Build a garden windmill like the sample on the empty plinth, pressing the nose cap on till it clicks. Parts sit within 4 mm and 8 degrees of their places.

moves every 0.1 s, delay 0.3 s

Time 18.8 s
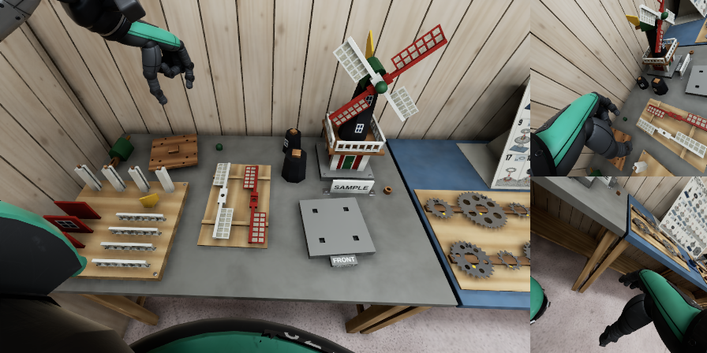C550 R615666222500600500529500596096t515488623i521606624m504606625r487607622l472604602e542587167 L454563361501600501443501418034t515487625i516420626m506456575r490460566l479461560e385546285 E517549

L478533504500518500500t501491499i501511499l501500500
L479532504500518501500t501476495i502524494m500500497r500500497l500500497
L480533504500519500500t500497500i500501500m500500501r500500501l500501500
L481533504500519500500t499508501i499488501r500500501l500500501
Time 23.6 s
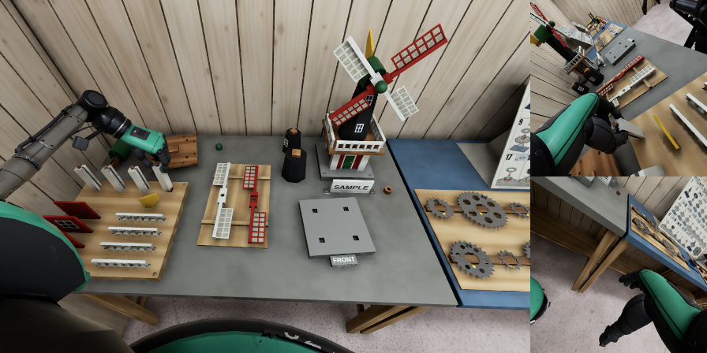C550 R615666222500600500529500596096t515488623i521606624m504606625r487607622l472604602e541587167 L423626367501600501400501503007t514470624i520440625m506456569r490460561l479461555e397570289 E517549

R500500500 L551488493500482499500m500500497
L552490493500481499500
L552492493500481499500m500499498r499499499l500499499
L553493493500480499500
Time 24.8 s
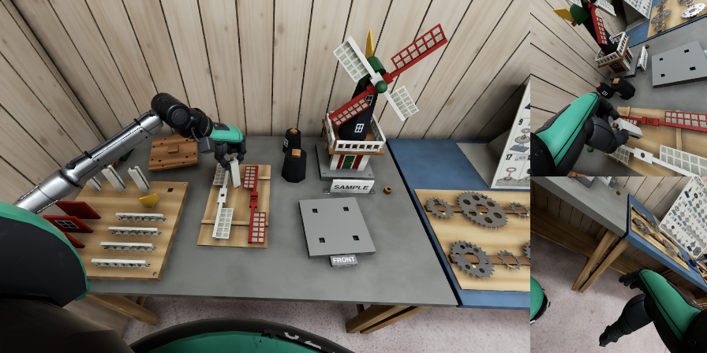C550 R615666222500600500529500596096t515488623i521606624m504606625r487607622l472604602e541587167 L481613359500600501421501438008t516470624i516440625m507455563r490457556l478459551e402578287 E517549

L553500493501480500500
L553501493501480500500
L553501493500481500500
L552502493500481500500
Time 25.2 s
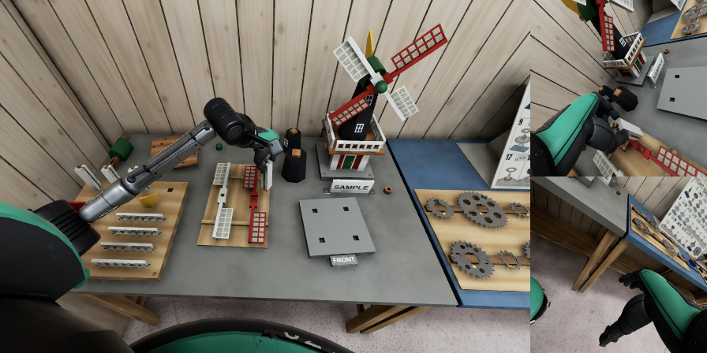C550 R615666222500600500529500596096t515488623i521606624m504606625r487607622l472604602e541587167 L503613356501600500441501419008t516470624i516440625m507455563r490457556l478459551e420587292 E517549

L552504493500481500500e556498507
L552505493500481500500e554490509
L552506493500481501500e557488504
L552508493500481500500e559486498
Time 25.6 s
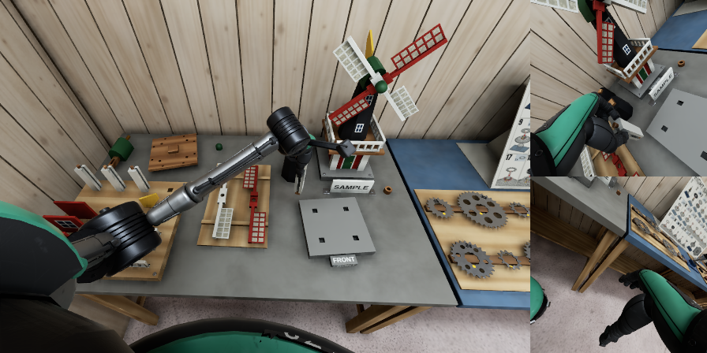C550 R615666222500600500529500596096t515488623i521606624m504606625r487607622l472604602e541587167 L526613353501600500466501406008t516470624i516440625m507455563r490457556l478459551e443592295 E517549

L551512492500483500500e554479500
L541514494501488500500e540476504
L528517496501494500500e525479506
L515519498500497499500e512487505
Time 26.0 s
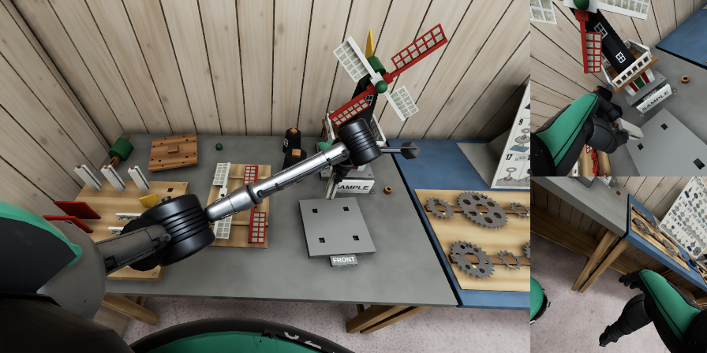C550 R615666222500600500529500596096t515488623i521606624m504606625r487607622l472604602e541587167 L545616351501600500490500400008t516470624i516440625m507455563r490457556l478459551e467587296 E517549

L505517500e504493504
L500510500e500497503
L500503500
hold
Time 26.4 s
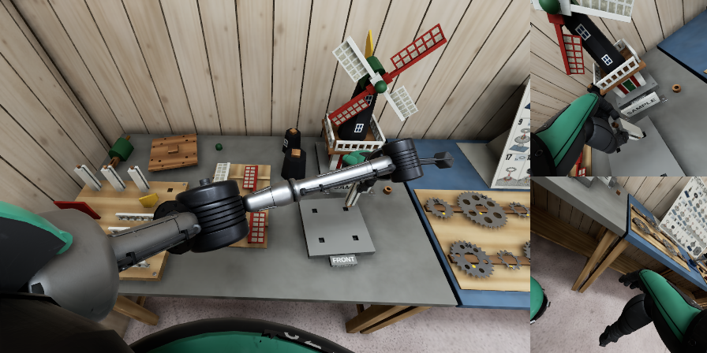C550 R615666222500600500529500596096t515488623i521606624m504606625r487607622l472604602e541587167 L561622349500600501506501400008t516470624i516440625m507455563r490457556l478459551e480578298 E517549

hold
hold
hold
L499500500
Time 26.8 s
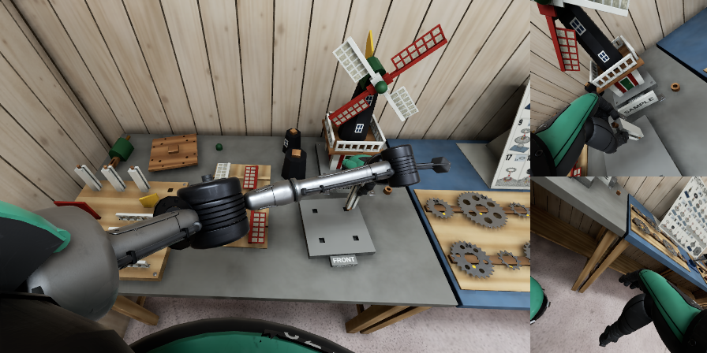C550 R615666222500600500529500596096t515488623i521606624m504606625r487607622l472604602e541587167 L562626349501600500506500400008t516470624i516440625m507455563r490457556l478459551e480578299 E517549

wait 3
L499501501500501501500
L499502501e498498504
L499503502501502500500e496497506
L499503502e496497506
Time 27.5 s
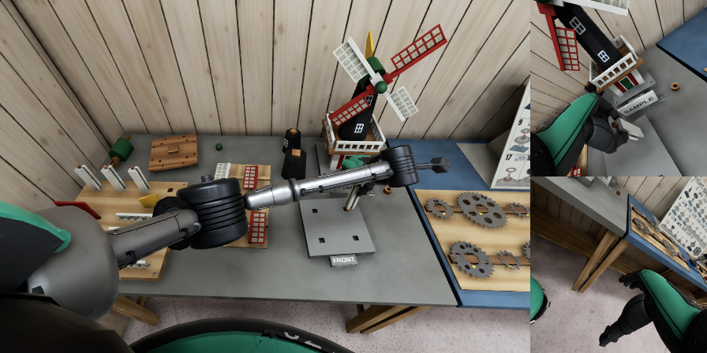C550 R615666222500600500529500596096t515488623i521606624m504606625r487607622l472604602e541587167 L561626349501600500506500400008t516470624i516440625m507455563r490457556l478459551e480578299 E517549

L499501501500501500500e497496504
L499502500e499496504
L500503500e499496503
L500504500e500496503
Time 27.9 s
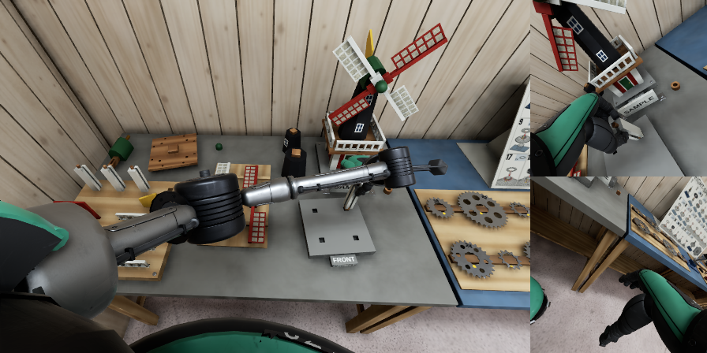C550 R615666222500600500529500596096t515488623i521606624m504606625r487607622l472604602e541587167 L561627349500600501504501400008t516470624i516440625m507455563r490457556l478459551e479576300 E517549

L500505500e500497503
L500506500e500498502
L500504500e500499501
hold
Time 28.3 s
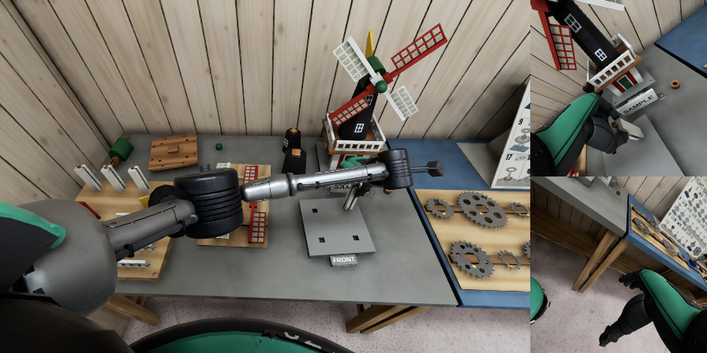C550 R615666222500600500529500596096t515488623i521606624m504606625r487607622l472604602e541587167 L561628349500600501504501400008t516470624i516440625m507455563r490457556l478459551e478575302 E517549

hold
L500504500
L500507500t502484495i502515494e500498501
L500506500t501495499i501505499
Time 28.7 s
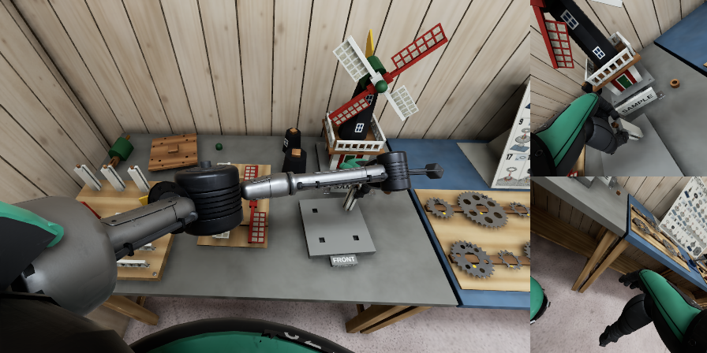C550 R615666222500600500529500596096t515488623i521606624m504606625r487607622l472604602e541586167 L561630349500600501504501400008t516470624i516440625m507455563r490457556l478459551e479574302 E517549

Lt500501500i500499500
Li500499500
Lt500502500i500499500
Lt500502500i500498500
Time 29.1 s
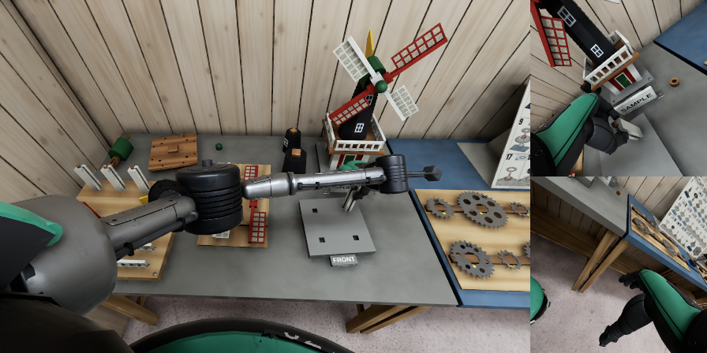C550 R615666222500600500529500596096t515488623i521606624m504606625r487607622l472604602e541587167 L561632350500600501504501400008t516471624i516440625m507455563r490457556l478459551e479574303 E517549

Lt500506500i500493500m500500502r500501501l500501501
Lt500507500i500491500r500501502l501502503
Lt499504500m500501507r500502506l501502505
Lt499500500i499497500m500500506r500501504
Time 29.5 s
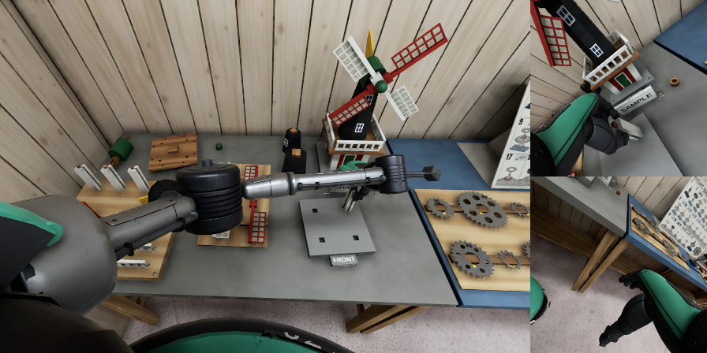C550 R615666222500600500529500596096t515488623i521606624m504606625r487607622l472604602e541586167 L561632350500600501504501400012t516473624i516437626m507455563r490457556l478459551e479574303 E517549

L500497500t499500500i499498500m500500506
L500488500t500501500m500500505r500502503l500500502e497493506
L499478500i500498500m500500502r500502503e496486511
L498473500t500503500i500497500m500500502r500501503l500500502e494483514
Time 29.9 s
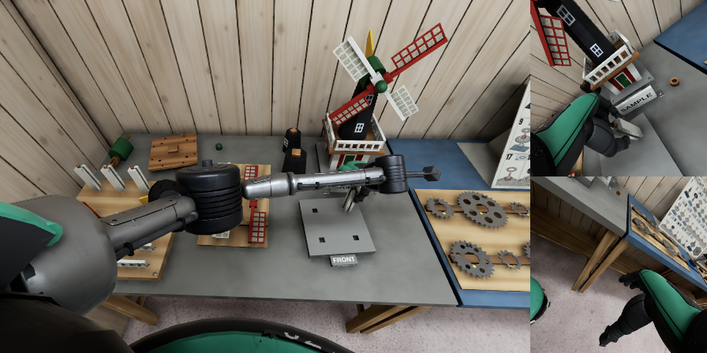C550 R615666222500600500529500596096t515488623i521606624m504606625r487607622l472604602e541587167 L561632350500600501504501400021t515479624i515429626m507456569r490459561l479461555e479574303 E517549

L494472500500501500500r500500502l500500502e490483515
L483476501500503500500e477489517
L470479504500506500500m500500501r500499501e463494518
L456484506499511501500r500499501l501500501e447500516
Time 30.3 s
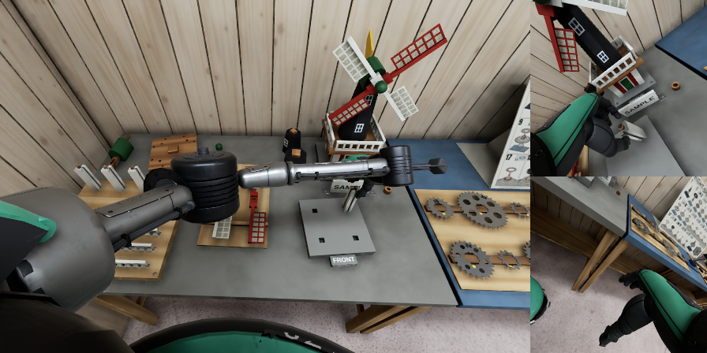C550 R615666222500600500529500596096t515488623i521606624m504606625r487607622l472604602e541587167 L561626349501600501504501400023t515479624i515427626m507456572r490461563l478461557e477569307 E517549

L448486507499515500500e436503511
L443490507499517500500e430500506
L442493506499517500500e430495501
L443494506500518501500e431490496
